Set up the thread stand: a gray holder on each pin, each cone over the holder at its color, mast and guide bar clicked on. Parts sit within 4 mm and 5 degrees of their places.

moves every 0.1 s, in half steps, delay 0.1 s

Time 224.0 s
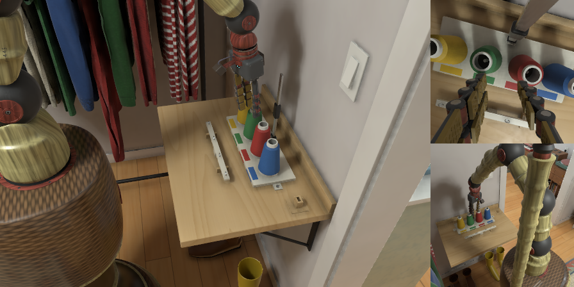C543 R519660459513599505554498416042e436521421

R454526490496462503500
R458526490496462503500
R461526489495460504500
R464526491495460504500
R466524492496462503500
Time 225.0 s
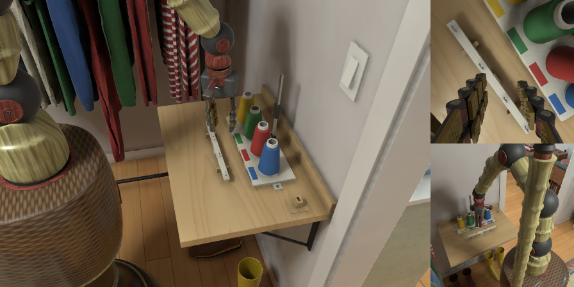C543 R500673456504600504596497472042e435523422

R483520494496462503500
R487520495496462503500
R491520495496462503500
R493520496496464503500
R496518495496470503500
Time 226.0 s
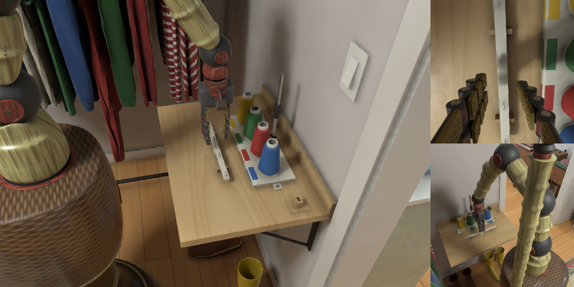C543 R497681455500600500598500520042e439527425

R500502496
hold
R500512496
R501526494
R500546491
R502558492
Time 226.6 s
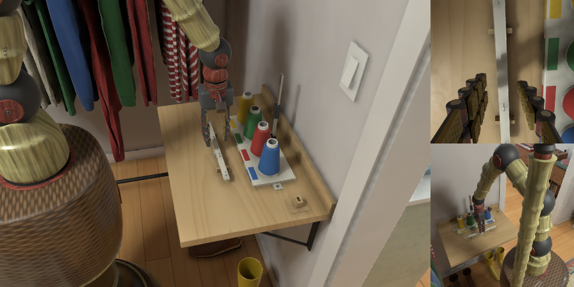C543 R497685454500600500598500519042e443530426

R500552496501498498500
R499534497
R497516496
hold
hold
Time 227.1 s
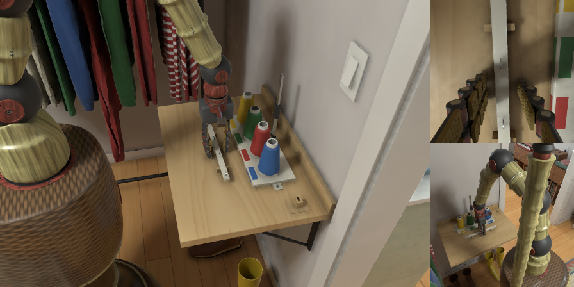C543 R497694454500600500598500520042e447534428

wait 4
R499500497
hold
hold
R499500497502500501465
hold
hold
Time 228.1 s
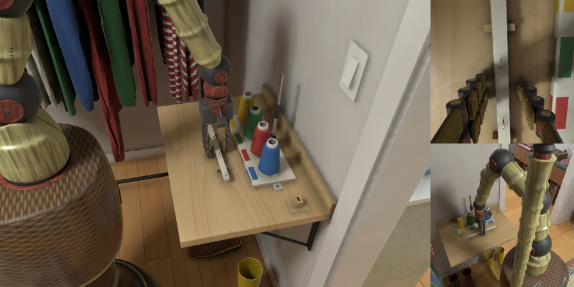C543 R497694454500600500598500520042e447534427

R499500497500500500500
hold
hold
hold
hold
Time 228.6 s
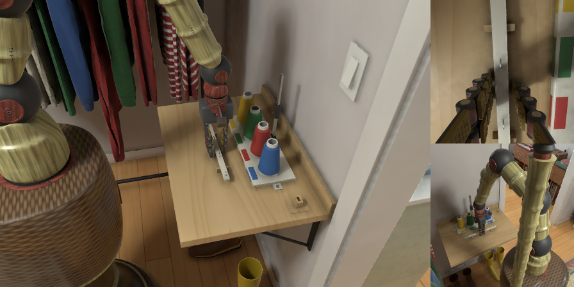C543 R497694454500600500598500520018e447534428

hold
hold
hold
hold
R499496497
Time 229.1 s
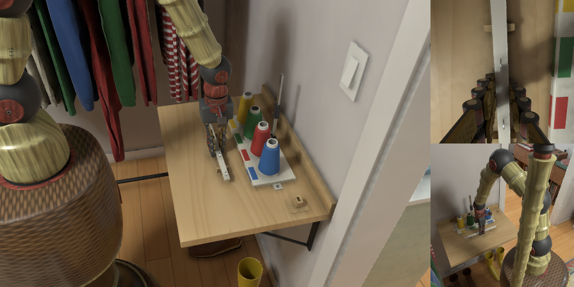C543 R497694454500600500598500520016e447534428

R499480497
R502460496
R508438497
R519424498
R537410503
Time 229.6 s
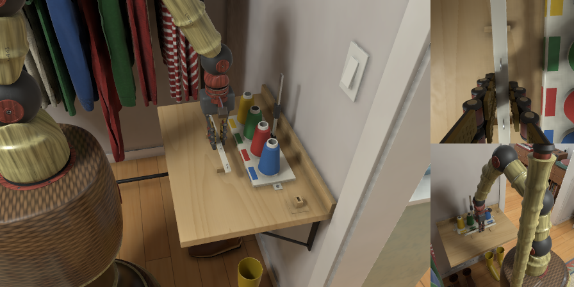C543 R499682454501600500598499520016e441527425

R548406507
R556404509
R556406509
R556404509
R554406508
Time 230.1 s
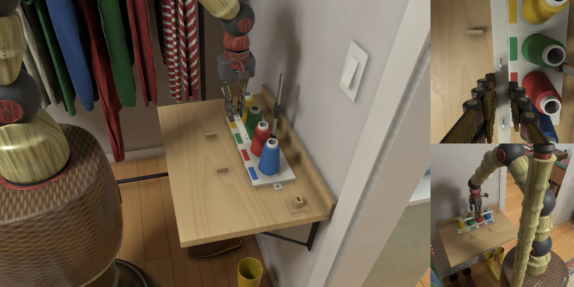C543 R514656457500600500598500520016e437520421

R557406507
R557408507
R559408508
R556414509
R551424506500500500500
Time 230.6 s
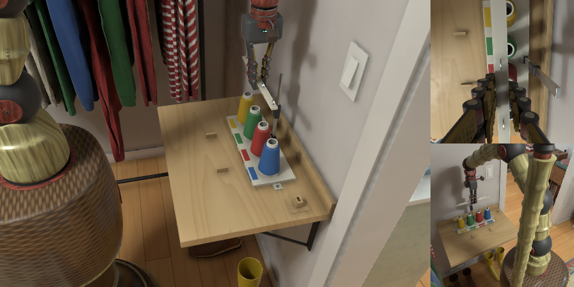C543 R529631460500600500598500520016e438518421

R539448502
R522480500
R510502498
hold
hold
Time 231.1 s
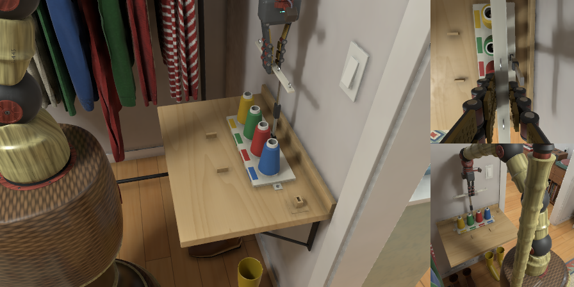C543 R535625461500600500598500520016e441520421

hold
R497502496
hold
hold
R497502496
hold
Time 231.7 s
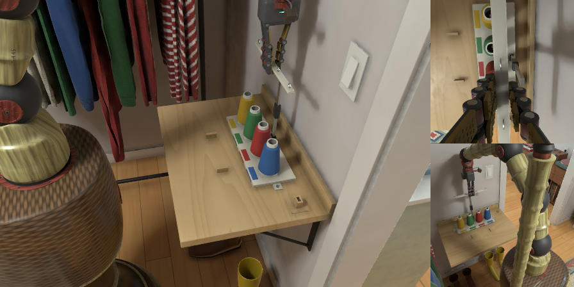C543 R535625462500600500598500520016e441519421

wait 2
R500502496
R506502496
R510502498
R510502498
R510502498
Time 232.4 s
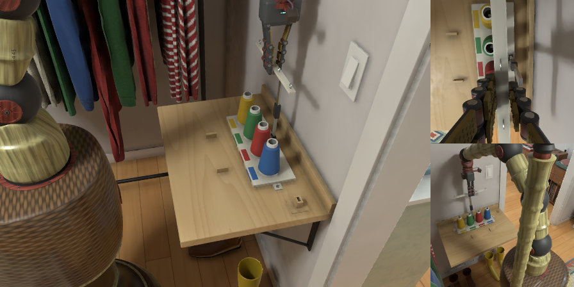C543 R537626462500600500598500520016e443521422

R510500498
R508502497
R508502497
R510502498
R512500499
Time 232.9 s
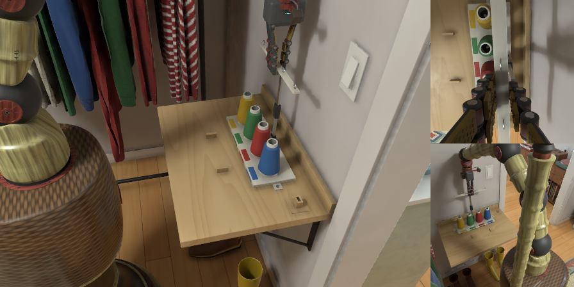C543 R539626462500600500598500520016e445522422

R510502498
R508506497
R508506497
R507506499
R504508497
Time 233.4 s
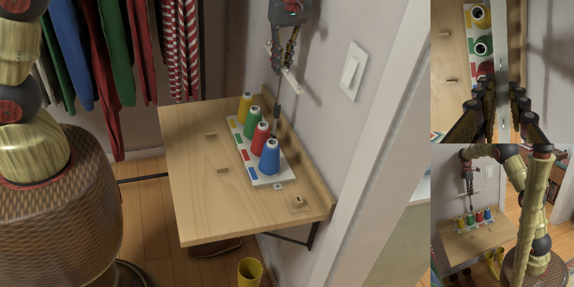C543 R542627463500600500598500520016e448524423

R500512496
R498512495
R497512496
R497512496
R498514495
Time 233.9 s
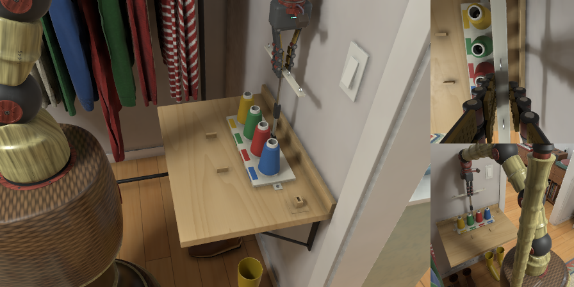C543 R543630463500600500598500520016e448524423

R498514495
R498512495
R497512496
R497512496
R496516495
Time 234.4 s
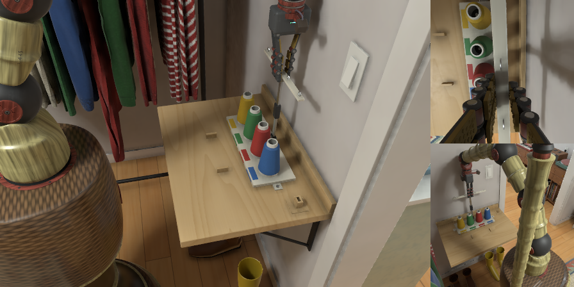C543 R543632463500600500598500520016e449525424

R496520494
R496526494
R496530495
R499502497500500500500
hold
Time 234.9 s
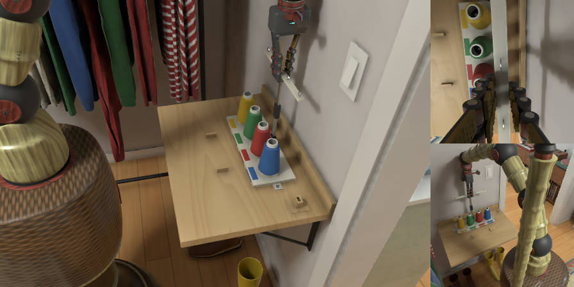C543 R543633463500600500598500520016e449526424

hold
hold
hold
hold
R496500494
R498498495
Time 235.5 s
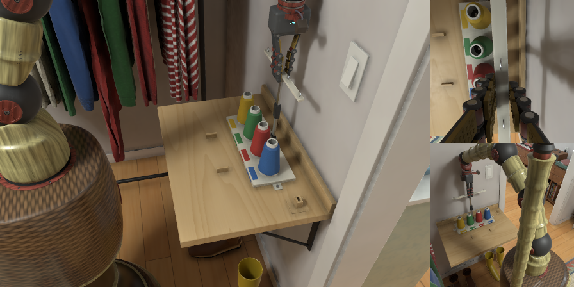C543 R543633463500600500598500520016e449525424

R498494495
R498494495499500502500
hold
hold
R496500495500500500500
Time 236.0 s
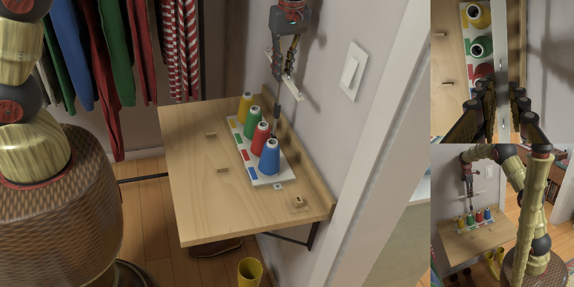C543 R543633463500600500598500520016e449525424

hold
hold
hold
R496500498500500500500
hold
hold
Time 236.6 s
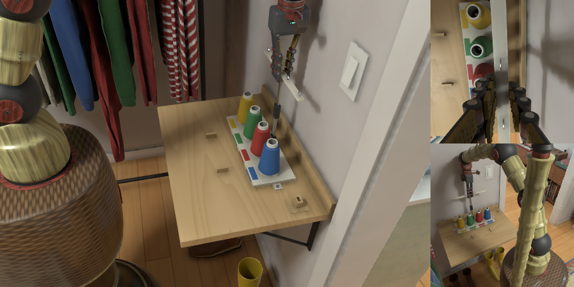C543 R543633463500600500598500520016e449525424

hold
R497500496500500500526
hold
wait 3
R497502496
hold
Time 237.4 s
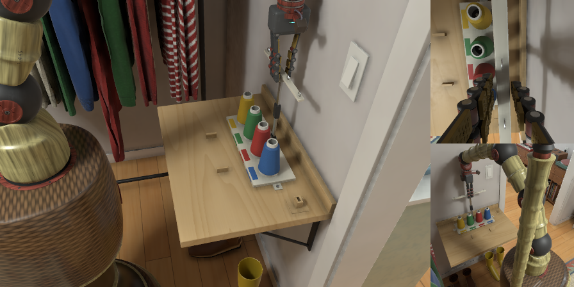C543 R542632463500600500598500520033e449525424

hold
hold
R498488495
R499468493502500501500
R488448492
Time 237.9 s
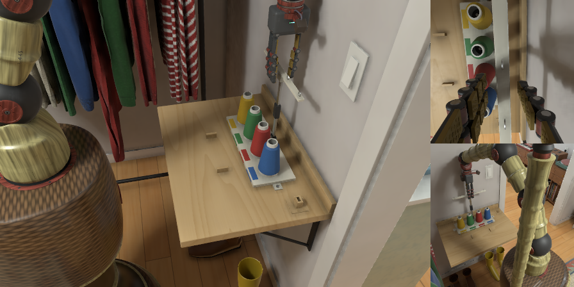C543 R542631463500600500598500520042e448524423

R468438488
R438444484
R410464479
R396484476
R396492476
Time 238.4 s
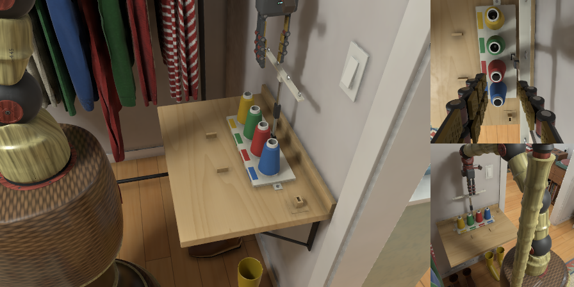C543 R528619460500600501598500520042e430513418

R414498479
R441500483
R468502488
R488502494
hold
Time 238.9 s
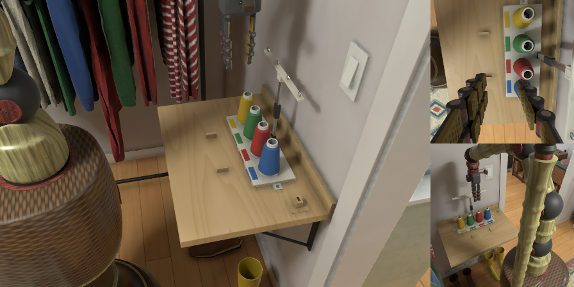C543 R511618457500600501598500520042e419509414

hold
hold
hold
hold
R500498496
hold
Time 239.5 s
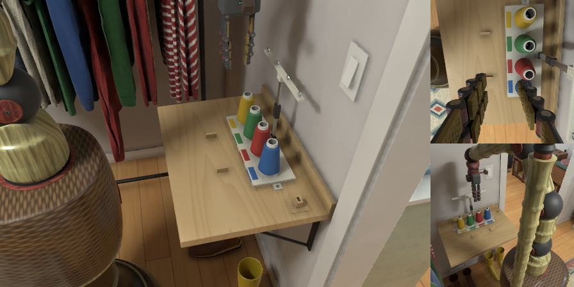C543 R511618457500600500598500520042e419509414

hold
R498502495
hold
hold
hold
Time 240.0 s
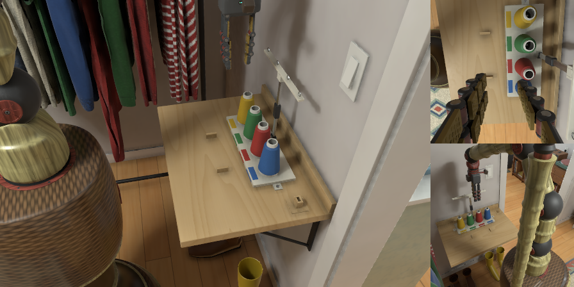C543 R511617457500600500598500520042e419509414

hold
hold
hold
hold
hold
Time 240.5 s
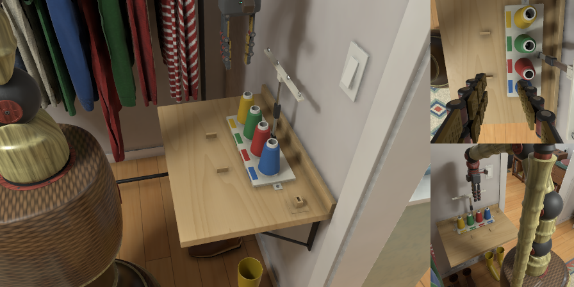C543 R511617457500600500598500520042e419509414

done
